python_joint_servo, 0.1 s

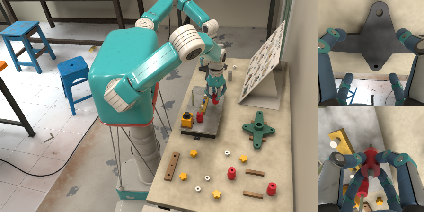R joints 131 23 -122 98 -44 47 -38, 404 -19 123, 0 0 -100, 27 -96 0, 25, tips 0 -19 123, 18 0 123, 0 20 123, -20 0 123. L joints 79 87 -91 119 -88 68 -6, 384 381 56, -1 0 -100, 60 -80 -1, 95, tips 0 54 123, 54 0 123, 0 -54 123, -54 0 123. Torso joints 395. Base. Camera 361 -1049 983, -17 74 -66, 99 11 -13
right.servo_j([2.281, 0.396, -2.132, 1.709, -0.768, 0.824, -0.659])
right.gripper.move(0.025)
right.move_thumb(0.000, -0.019, 0.123)
right.move_index(0.018, 0.000, 0.123)
right.move_middle(0.000, 0.020, 0.123)
right.move_ring(-0.020, 0.000, 0.123)
left.servo_j([1.384, 1.521, -1.593, 2.073, -1.539, 1.186, -0.103])
left.gripper.move(0.095)
left.move_thumb(0.000, 0.054, 0.123)
left.move_index(0.054, 0.000, 0.123)
left.move_middle(0.000, -0.054, 0.123)
left.move_ring(-0.054, 0.000, 0.123)
torso.move(0.395)
base.move(0.000, 0.000, 0.000)

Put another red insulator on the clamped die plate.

right.servo_j([2.244, 0.345, -2.173, 1.707, -0.790, 0.749, -0.640])
right.gripper.move(0.010)
right.move_thumb(0.000, -0.007, 0.117)
right.move_index(0.001, 0.000, 0.114)
right.move_middle(0.000, 0.002, 0.114)
right.move_ring(-0.003, 0.000, 0.114)
left.servo_j([1.381, 1.520, -1.594, 2.072, -1.541, 1.184, -0.103])
left.move_thumb(0.000, 0.055, 0.123)
torso.move(0.396)
